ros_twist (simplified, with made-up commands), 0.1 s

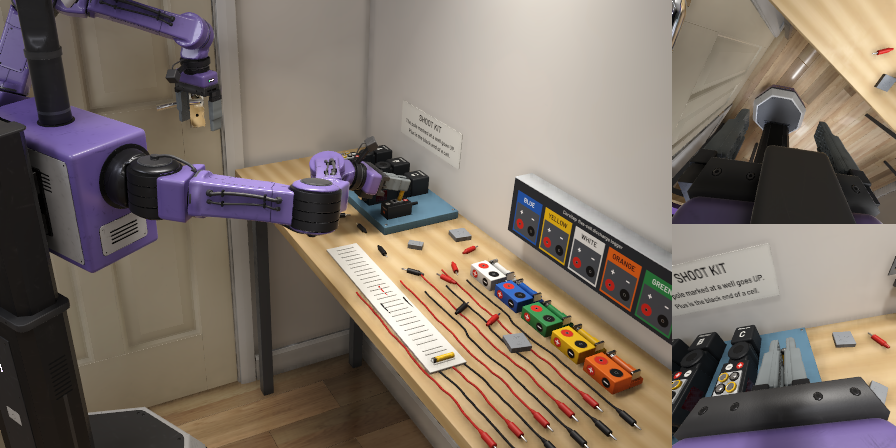R 659 -424 102, 83 -46 -32, -48 -88 0, 9. L 440 20 226, 0 0 -100, 0 -100 0, 94. Base. Camera -684 -1182 823, 72 51 -48, 58 -81 1

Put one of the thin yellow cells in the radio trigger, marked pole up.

right_twist: {linear: {x: -0.017, y: 0.011, z: -0.010}, angular: {x: -0.23, y: -0.38, z: 0.00}}
right_gripper: {position: 0.000}
left_twist: {linear: {x: 0.000, y: 0.000, z: 0.000}, angular: {x: 0.00, y: 0.00, z: 0.00}}
left_gripper: {position: 0.094}
cmd_vel: {linear: {x: 0.000, y: 0.000}, angular: {z: 0.00}}
